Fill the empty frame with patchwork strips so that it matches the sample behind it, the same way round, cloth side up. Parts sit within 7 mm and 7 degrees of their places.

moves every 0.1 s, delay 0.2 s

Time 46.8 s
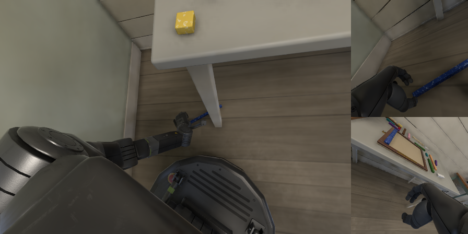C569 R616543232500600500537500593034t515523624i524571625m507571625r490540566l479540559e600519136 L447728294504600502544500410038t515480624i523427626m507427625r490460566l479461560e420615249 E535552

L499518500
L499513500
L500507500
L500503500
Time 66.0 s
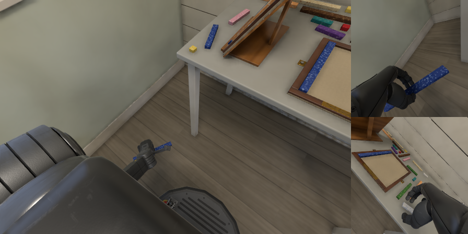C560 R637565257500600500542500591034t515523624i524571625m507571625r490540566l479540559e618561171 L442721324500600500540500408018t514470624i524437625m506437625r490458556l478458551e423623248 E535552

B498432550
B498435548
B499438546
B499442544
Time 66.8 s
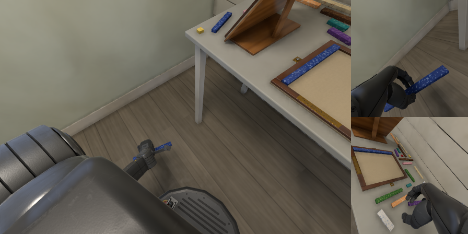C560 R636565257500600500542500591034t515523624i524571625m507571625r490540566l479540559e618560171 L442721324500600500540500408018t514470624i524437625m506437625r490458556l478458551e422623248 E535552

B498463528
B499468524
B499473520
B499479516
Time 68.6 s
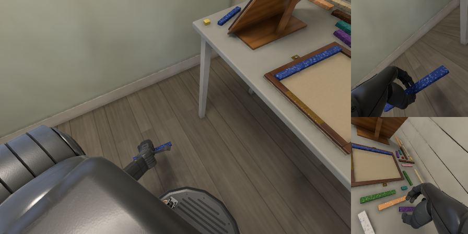C560 R636565258500600500541500591034t515523624i524571625m507571625r490540566l479540559e619560172 L441721323500600500541500409018t514470624i524437625m506437625r490458556l478458551e422623247 E534552

E400483
E411485
E441490
hold
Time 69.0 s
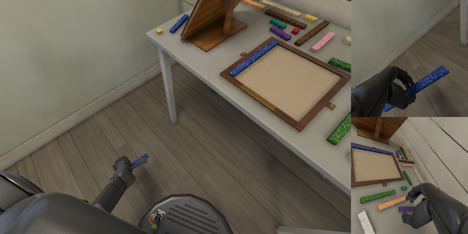C558 R619566301500600500509500600034t515523624i524571625m507571625r490540566l479540559e631561215 L413721298500600500569500427018t514470624i524437625m506437625r490458556l478458551e421623220 E515549

hold
hold
hold
hold
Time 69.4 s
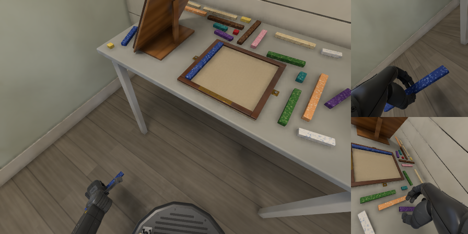C557 R607566318500600500494500600034t515523624i524571625m507571625r490540566l479540559e632562234 L404722285500600500579500438018t514470624i524437625m506437625r490458556l478458551e423624208 E506547

hold
L499491506500503500500
L499481514500505500500
L499469522500509500500
L500462527500512500500
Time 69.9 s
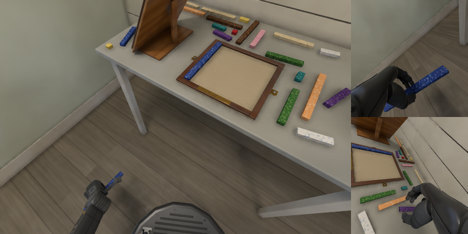C557 R607566318500600500494500600034t515523624i524571625m507571625r490540566l479540559e632562234 L404718287500600501577501436018t514470624i524437625m506437625r490458556l478458551e421623208 E506547

L499457531500513500500
L499455533500513499500e463488511
L499456532500513499500e462487514
L499455532500514500500e463486517
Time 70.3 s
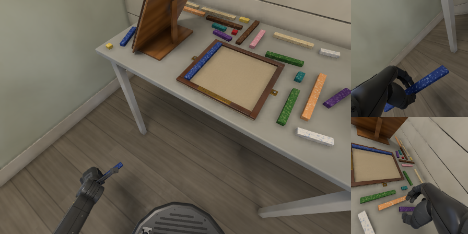C557 R607566318500600500494500600034t515523624i524571625m507571625r490540566l479540559e632562234 L404702299500600500565500424018t514470624i524437625m506437625r490458556l478458551e409619209 E506547

L500456531500513500500e467486520
L500455531500513499500
L501455530499513499500
L502454529499513500500
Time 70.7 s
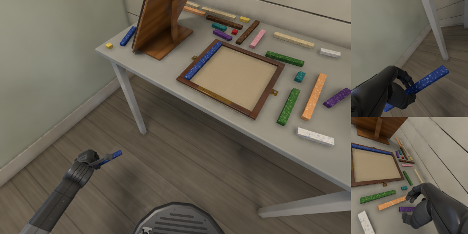C557 R607566318500600500494500600034t515523624i524571625m507571625r490540566l479540559e632561234 L404683312500600500549500413018t514470624i524437625m506437625r490457556l478458551e395613217 E506547

L504453528500513500500
L506452526500513500500
L508451524500512500500
L510452522500512499500
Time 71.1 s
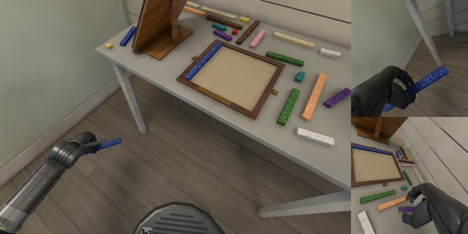C557 R607566318500600500494500600034t515523624i524571625m507571625r490540566l479540559e632562234 L406664323500600500532500405018t514470624i524437625m506437625r490457556l478458551e385606227 E506547

L512451520500512499500e482479525
L514450518500512500500e484479526
L516450516500511500500
L517450515500511500500
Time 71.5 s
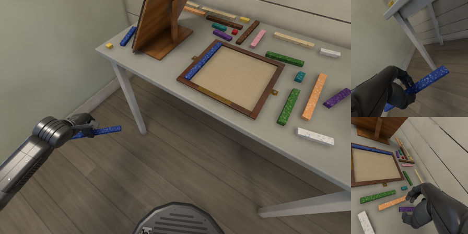C557 R607566318500600500494500600034t515523624i524571625m507571625r490540566l479540559e632562234 L411645332500600500515500401018t514470624i524437625m506437625r490457556l478458551e378598237 E506547

L517450513500511499500
L518450513500511499500
L519450513500511500500
L521451512500510500500
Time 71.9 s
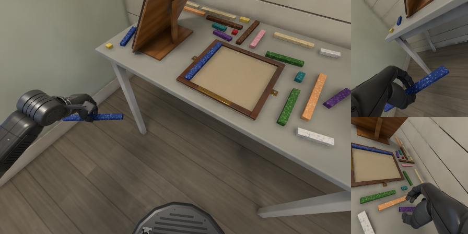C557 R607566318500600500494500600034t515523624i524571625m507571625r490540566l479540559e632562234 L418624338500600500500500400018t514470624i524437625m506437625r490457556l478458551e375592248 E506547

L524453511500510500500
L528455511500511499500
L533458510500511499500
L537461508500511500500
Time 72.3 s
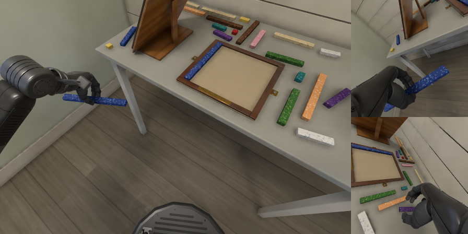C557 R607566318500600500494500600034t515523624i524571625m507571625r490540566l479540559e632561234 L428605343500600500485500401018t514470624i524437625m506437625r490457556l478458551e379589263 E506547

L542466506501511500500
L545471505501511499500
L549477503500510499500
L550482501500509500500
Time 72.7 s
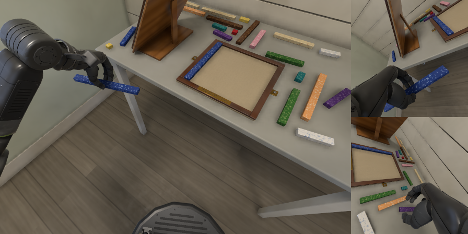C557 R607566318500600499494501600034t515523624i524571625m507571625r490540566l479540559e632561234 L445591346500600500469500405018t514470624i524437625m506437625r490457556l478458551e389587279 E506547

L552486500500508500500
L553488499500508500500
L553491499499507500500
L553493499498507500500
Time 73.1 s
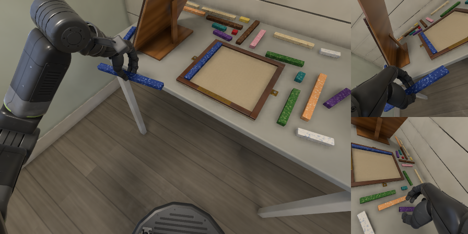C557 R607566318500600499494501600034t515523624i524571625m507571625r490540566l479540559e632561234 L466586346500600499458499409018t514470624i524437625m506437625r490457556l478458551e403585292 E506547

L554495498498506500500
L553497498498506500500
L553499497497505500500
L552502497496504501500t501488497i499505499m500505498
